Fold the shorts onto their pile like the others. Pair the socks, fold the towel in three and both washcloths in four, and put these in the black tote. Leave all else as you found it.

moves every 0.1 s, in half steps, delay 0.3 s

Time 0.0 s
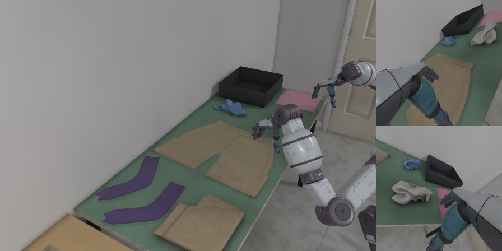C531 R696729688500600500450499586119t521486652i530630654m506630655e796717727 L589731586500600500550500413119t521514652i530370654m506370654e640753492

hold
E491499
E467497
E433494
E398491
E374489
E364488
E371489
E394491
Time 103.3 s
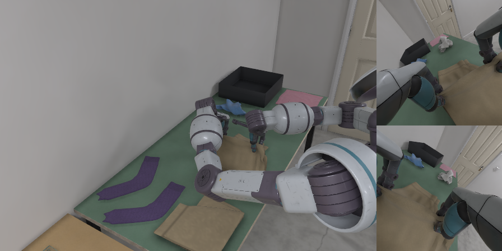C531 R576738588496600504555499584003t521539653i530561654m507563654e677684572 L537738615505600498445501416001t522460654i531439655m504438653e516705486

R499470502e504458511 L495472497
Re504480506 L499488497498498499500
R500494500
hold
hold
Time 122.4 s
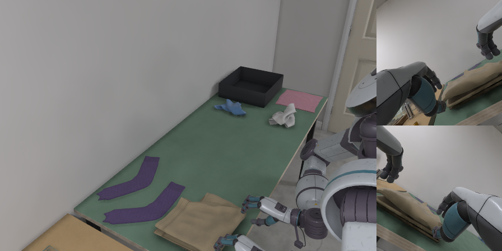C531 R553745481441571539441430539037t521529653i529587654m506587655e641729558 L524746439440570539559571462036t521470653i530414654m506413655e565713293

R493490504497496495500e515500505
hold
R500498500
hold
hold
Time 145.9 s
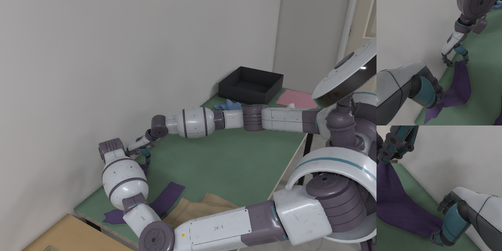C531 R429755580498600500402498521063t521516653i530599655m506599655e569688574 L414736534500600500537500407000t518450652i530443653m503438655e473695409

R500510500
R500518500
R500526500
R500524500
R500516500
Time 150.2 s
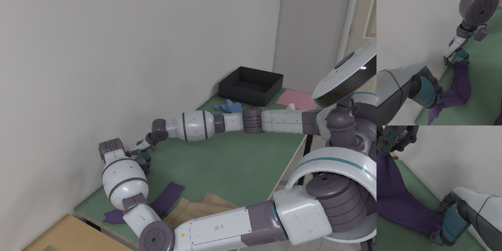C531 R429760580498600501402498521063t521516653i530599655m506599655e569690573 L414736534500600500537500407000t518450652i530442653m503438655e473695409

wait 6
R500506500
R500514500
R500520500
R500518500
hold
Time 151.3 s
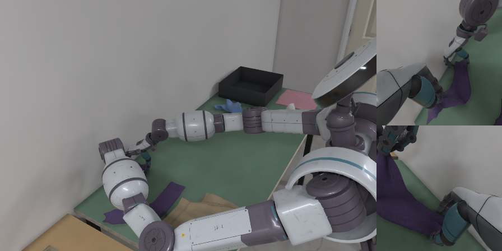C531 R429760580498600501402498521063t521516653i530599655m506599655e569690573 L414736534500600500537500407000t518450652i530443653m503438655e473695409

hold
hold
Rt500501501i500499500m500499500
Rt500504501i500496500m500495500
Rt500505500i500495500
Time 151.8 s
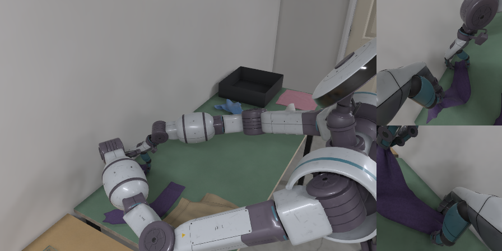C531 R429763580499600500402498521063t521516653i530599655m506599655e568691572 L414736534500600500537500407000t518450652i530443653m503438655e473695409

R500506500i500495500m500494500
Rt500505500i500495500m500494500
Rt500505500i500495500m500494500
Ri500495500m500494500
Rt500506500i500495500m500494500
Ri500495500m500494500
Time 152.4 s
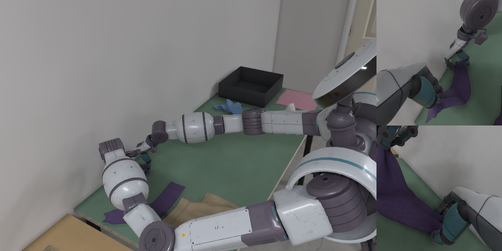C531 R429763580499600500402499521053t521518653i530592655m506591655e568691572 L415736534500600500537500407000t518450652i530443653m503438655e473695409

Rt500506500i500495500m500494500
Rt500507500i500495500m500494500
Rt500507500i500495500m500494500
Rt500508500i500495500m500494500
Rt501509499i500494500m500494499
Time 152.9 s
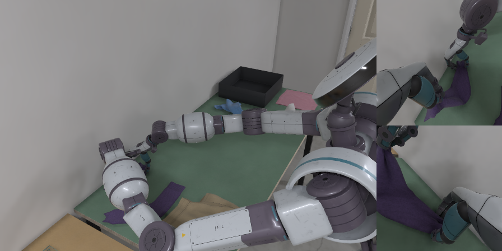C531 R429763580499600500402499521042t521521654i530585655m506582655e568691572 L415736534500600500537500407000t518450652i530443653m503438655e473695409

Rt501509499i500494500m500494499
Rt501509499i500494500m500494500
Rt500507500i500494500
Rt500507500i500494500m500495500
Rt500507500i500494500m500494500
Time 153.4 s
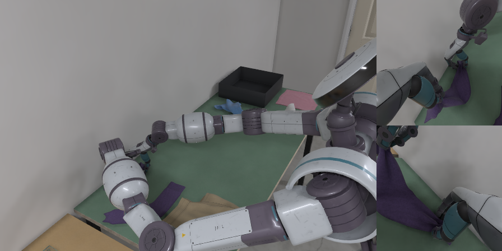C531 R429763580499600500402499521026t521528653i530576655m506573654e568691572 L415736534500600500537500407000t518450652i530443653m503439655e473695409

Rt500508500i500494500
Rt500509500i500494500m500495500
Rt500509499i500493499m500494499
Rt500510499i500493499
Rt500510499m500497500
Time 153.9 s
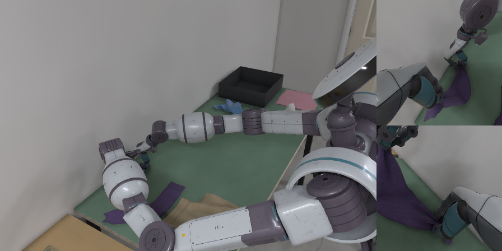C531 R429762580499600500402499521012t521534654i530568655m506565655e568691572 L415736534500600500537500407000t518449652i530443653m503439655e473695409

Rt500509499
Rt500511499
Rt501515496i499492497m500496498 Lt509468485i498521489
Rt503529490i499483493m501491495
Rt505540482i498475488m501487492
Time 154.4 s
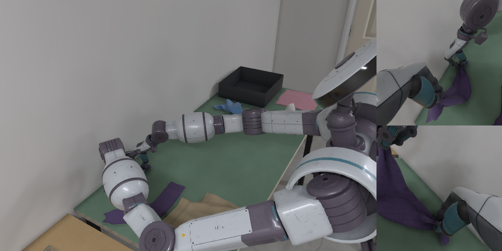C531 R429762580499600500402499521002t521540655i530563655m506562655e568691572 L415736533500600500537500407000t517448652i530442653m504442653e473695409

Rt505541482i497475488m501487492 Lt504501501i500497501m502494501
Li500496501m502495501
hold
Lt505485495i499508496m501503498
Lt505482493i499511495m501505497
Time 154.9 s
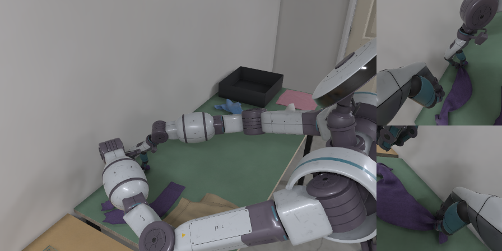C531 R429762580499600500402499521000t521543654i531562655m505561654e568691572 L415736533500600500537500407000t518448652i530439654m505439654e473695409

Lt504487495i499507496m500504498
Lt503494497i500503498m500502499
Lt502501500i500499500m499500500
Lt502502500i500499500m500499500
R501504502 Li500499501
R503498501
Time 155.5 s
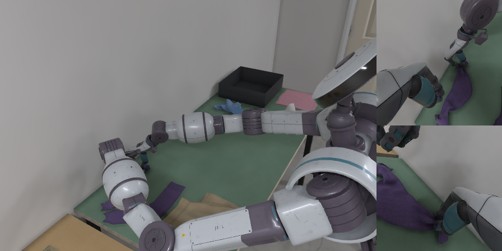C531 R429762580498600500402498521000t521543654i531562655m505561654e568691572 L415736534500600500537500407000t518447652i530438654m506437654e473695409

R503488501 L499500498
R506474498 L498498494500502500500m500501500
R509462496
R513458494e517480522 L499500491500504500500t501499500
R514458493 L500500493
R518460491499502498500 L497500492500504500500i500501499
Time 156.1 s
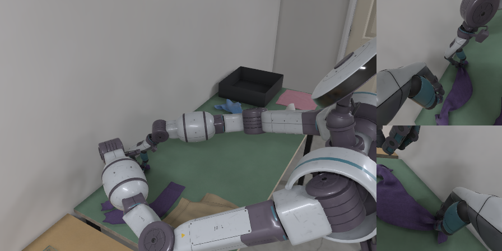C531 R430760580498600500402498521000t520544654i531562655m505560654e570691573 L414736533500600500537500407000t519450652i531436655m506436654e473695409

R522464490499506498500 L498500494
R523464487499506498500 L497500492500502500500t502498500
R526464488499508498500 L500498493500502500500
R527466487499508498500 L499498491500504500500
R530468483499506498500 L499498491
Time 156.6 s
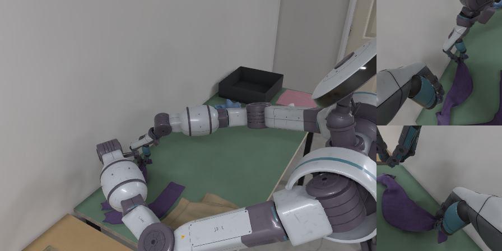C531 R434750578498600501403498523000t520544654i531562655m505560654e575687579 L414735531500600500534500406000t519450652i531436654m506437654e473695407

R532470484499506498500 L497500492500502500500
R535470480499506498500e526486521 L498500494500504500500
R537472480499508498500 L497500492
R539474479499508498500 L497498492
R539480479499506498500 L497498492500502500500
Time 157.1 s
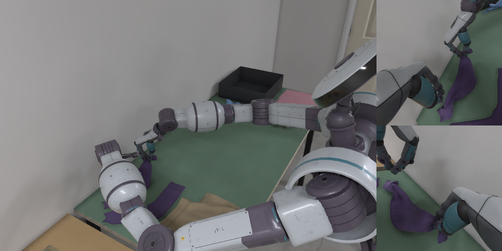C531 R441741574499600500404499529000t520544654i531562655m505560654e581685584 L414735529500600500532500405000t520449652i531436654m506437654e473695406

R535484480501504497500 L498500494
R528488484501504497500 L499500496500502500500
R520492490499504498500 L501500497500502500500
R509496496
hold
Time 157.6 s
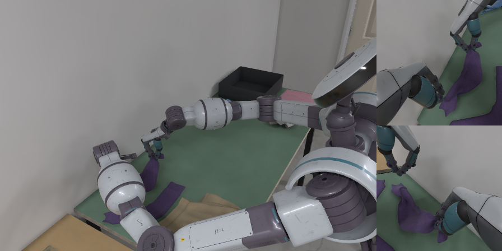C531 R451735569499600500406499535000t520544654i531562655m505560654e588684588 L413734527500600500530500405000t520449652i531436654m506437654e473695405

R500500500 Li499502500
Lt502498500
hold
Li499502499
hold
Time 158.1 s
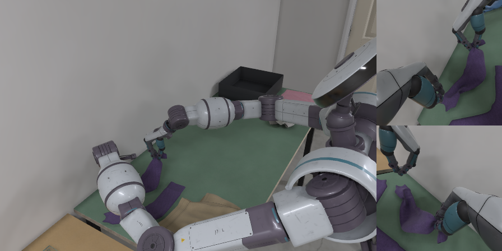C531 R453734568500600500407500536000t520544654i531562655m505560654e590684589 L413734527500600500529500404000t520449652i531436655m506437654e473695404

Lt501498499i500502499
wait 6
L499502503500498500500t501499500i500501500m500499500
L501504504t501509501i500491501m500490501
L500508507500494500500t501524502i501476502m499473503
L499510510500492500500t501530501i500472501m500470501
L500512512500490500500t501525500i499474499m501480499
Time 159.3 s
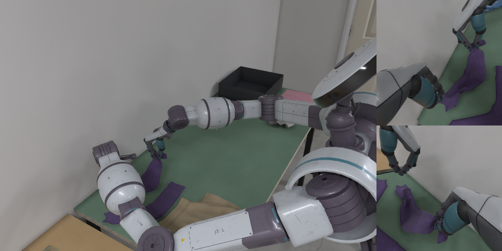C531 R453734568500600500407500536000t520544654i531562655m505560654e590684589 L413735527500600500530500405000t520450652i530436655m506436654e473695404

L500514512500490500500m501488498
L500516512501490502500
L500516512503490501500
L502518513501490502500
L502518513500490500500
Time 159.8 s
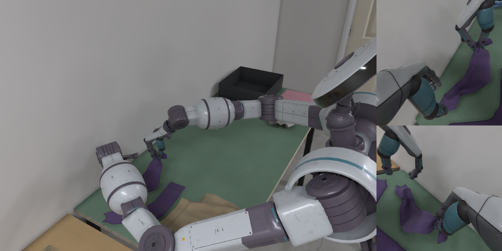C531 R453734568500600500407500536000t520544654i531562655m505560654e590684589 L413738530500600500537500407057t521481653i530403655m506405655e473696406

L502520513500490500500
L500520512501490502500
L499522510501490502500
L501522509501492502500
L501522509500494500500e503504505
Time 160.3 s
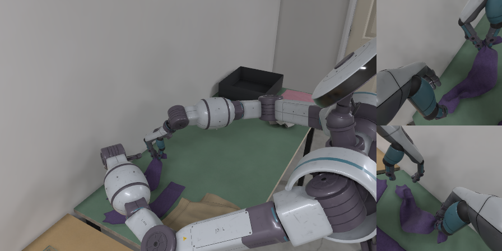C531 R453734568500600500407500536000t520544654i531562655m505560654e590684589 L413742533500600501545501410060t521482653i529402655m506402655e475699408

L502524511500496500500e503502508
L500524512500496500500
L502526511
L502528511500496500500
L501528509
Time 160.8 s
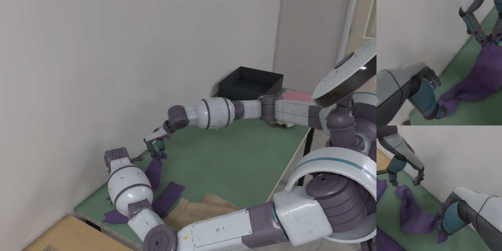C531 R453734568500600500407500536000t520544654i531562655m505560654e590684589 L413748536500600501550501413060t521482653i529402655m506402655e476700410

L501530509501496502500
L503530508501496502500
L503530508
L502526506500498500500
L501522504500498500500
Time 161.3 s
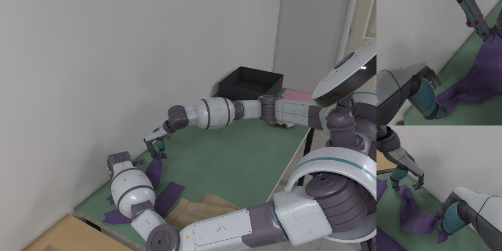C531 R453734568500600500407500536000t520544654i531562655m505560654e590683589 L414755538499600501552502415060t521482653i529402655m506402655e478703413

L499516503500498500500
L499508503
hold
hold
hold
